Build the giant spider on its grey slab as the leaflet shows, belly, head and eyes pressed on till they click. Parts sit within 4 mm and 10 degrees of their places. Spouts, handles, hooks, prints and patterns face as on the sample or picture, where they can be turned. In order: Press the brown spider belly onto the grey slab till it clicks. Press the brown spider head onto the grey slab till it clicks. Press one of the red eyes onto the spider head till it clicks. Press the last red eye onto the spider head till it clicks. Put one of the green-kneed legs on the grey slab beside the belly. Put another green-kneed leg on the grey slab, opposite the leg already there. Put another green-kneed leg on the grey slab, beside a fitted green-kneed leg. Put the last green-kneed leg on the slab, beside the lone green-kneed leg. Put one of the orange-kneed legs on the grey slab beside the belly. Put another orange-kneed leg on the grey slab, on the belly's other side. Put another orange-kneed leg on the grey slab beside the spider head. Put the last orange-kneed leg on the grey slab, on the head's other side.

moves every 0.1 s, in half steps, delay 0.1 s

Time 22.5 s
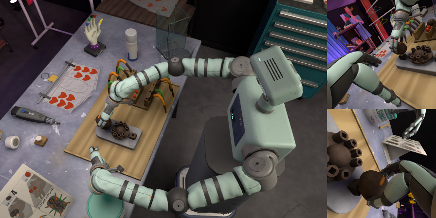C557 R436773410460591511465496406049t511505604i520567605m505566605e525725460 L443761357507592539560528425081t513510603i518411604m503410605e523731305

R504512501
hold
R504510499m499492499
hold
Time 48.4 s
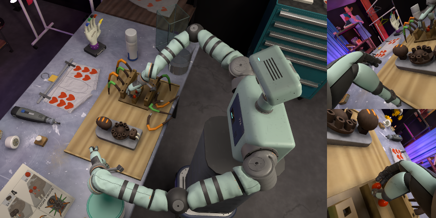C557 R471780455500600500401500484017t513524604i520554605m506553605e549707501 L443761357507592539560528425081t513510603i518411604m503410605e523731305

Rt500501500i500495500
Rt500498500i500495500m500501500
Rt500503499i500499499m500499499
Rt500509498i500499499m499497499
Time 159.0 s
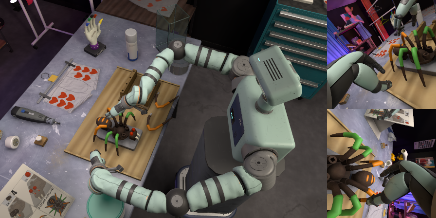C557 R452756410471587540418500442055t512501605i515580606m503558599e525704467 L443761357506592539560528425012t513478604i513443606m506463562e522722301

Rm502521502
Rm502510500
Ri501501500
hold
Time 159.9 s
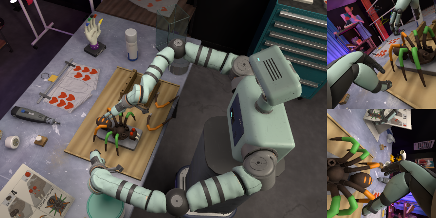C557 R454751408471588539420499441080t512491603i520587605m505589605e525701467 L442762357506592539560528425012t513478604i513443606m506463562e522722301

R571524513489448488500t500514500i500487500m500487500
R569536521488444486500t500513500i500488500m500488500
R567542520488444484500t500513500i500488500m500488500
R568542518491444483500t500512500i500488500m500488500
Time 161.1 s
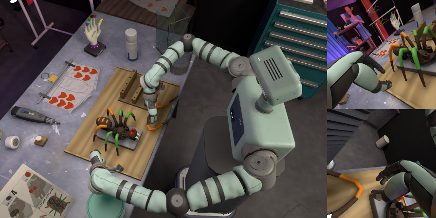C557 R495774416486599497524500403022t513522604i520556605m505557605e540717492 L443761357506592539560528425012t513478604i513443606m506463562e522722302

R546542506504460487500
R530540505504474493500
R516524503503488497500
R506506500
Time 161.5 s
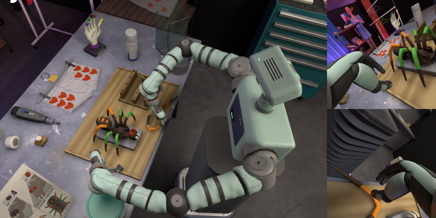C557 R507783418498600498555499417021t513522604i520556605m505557606e539723489 L443761357506592539560528425012t513478604i513443606m506463562e522722302

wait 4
R502498499
hold
R502498499
hold
hold
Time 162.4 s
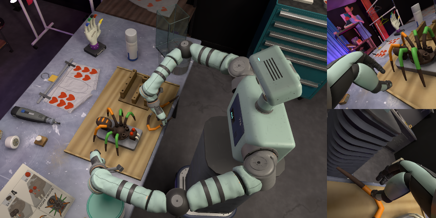C557 R508786418499600499558499418022t513522604i520557605m505557606e539723489 L443761357506592539560528425012t513478604i513443606m506463562e522722302

R502512501
R502526501
R502530499
R502530499502500501500t500502500i500498500m500496499
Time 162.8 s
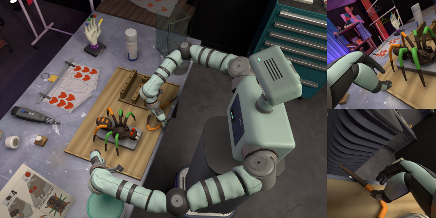C557 R508790418499600498558499418022t513522604i520557605m505557606e539725488 L443761357506592539560528425012t513478604i513443606m506463562e522722302

R502526501t500504500i500496500m500494499
R502520501
R502510499t500503500i500496500m500495500
Rt500503500i500496500m500496500
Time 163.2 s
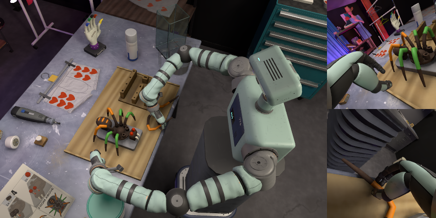C557 R508795418499600499558500418015t513525604i520553605m505552605e539729487 L443761357506592539560528425012t513478604i513443606m506463562e522722302

R502498501i500496500m500496500
Rt500499500i500496500m500501500
Ri500496500m500501500
Ri500495500
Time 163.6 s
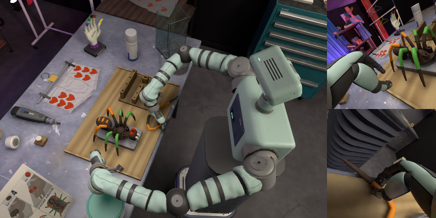C557 R508796418499600499558500418011t513525604i520549605m505550605e539729487 L443761357506592539560528425012t513478604i513443606m506463562e522722302

Rt500503499i500499499m500498499
Rt500508498i499498498m500496498
Rt501510498i499498498m500496498
Rt501510498i499496499m500496499
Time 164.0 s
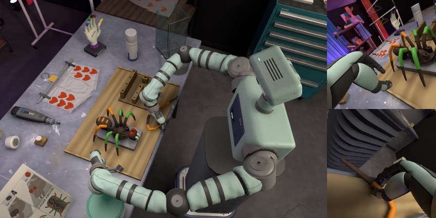C557 R508796418499600499558500418010t513526604i520548605m505549605e539729487 L443761357506592539560528425012t513478604i513443606m506463562e522722302

R502496501
R504496499m500495498
Ri499494498m499494498
Rt501510497
hold
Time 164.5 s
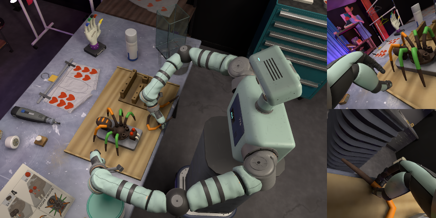C557 R508796418499600499558500418008t513527604i520548605m506548605e539729487 L443761357506592539560528425012t513478604i513443606m506463562e522722302

hold
R502470501
R500440500e492462506
R501416498499498502500e491448508
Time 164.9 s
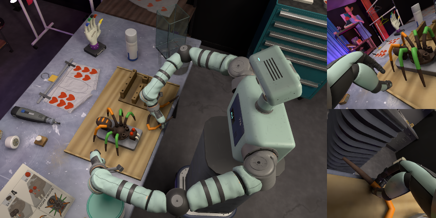C557 R508795418499600499558500418008t513527604i520547605m505548605e539728487 L443761357506592539560528425012t513478604i513443606m506463562e522722302

R499400498499496502500e495444509
R495396496500494506500e494442505
R491396495500490508500
R485396495500486513500
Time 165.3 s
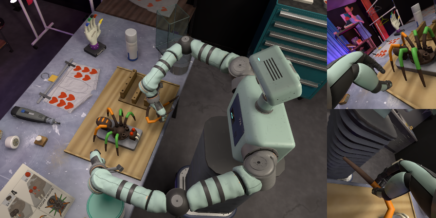C557 R507776418497600499559501420008t513527604i520547605m505548605e538715490 L443761357506592539560528425012t513478604i513443606m506463562e522721302

R477400493501480519500
R466408488496474526500
R457418485494468534500
R450436485490464539500
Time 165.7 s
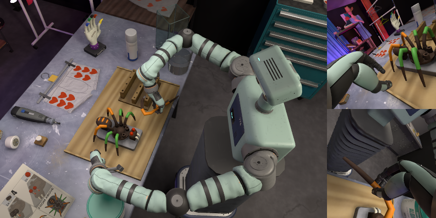C557 R500751416482598496570510430008t513527604i520547605m505548605e536704488 L443761357506592539560528425012t513478604i513443606m506463562e522722302

R446456486485462542500
R441476486481462542500e491518489
R437490487475462541500
R435502487470464537500
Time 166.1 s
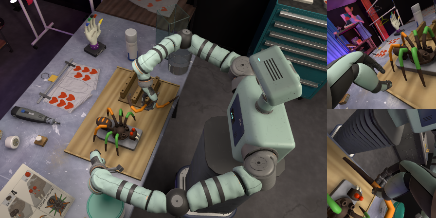C557 R487741412457587477582527450008t513527604i520547605m505548605e534704485 L443761357506592539560528425012t513478604i513443606m506463562e522722301

R433512486467466534500
R431524486462466530500
R431530486461468526500
R443530487466476517500
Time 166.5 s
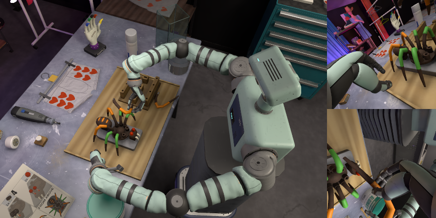C557 R471743407449564443586537465008t513527604i520547605m505547605e531717480 L443761357506592539560528425012t513478604i513443606m506463562e522722301

R459526490474484511500
R481514494486492506500
Rt499510497i499496498m500495497
R504498501
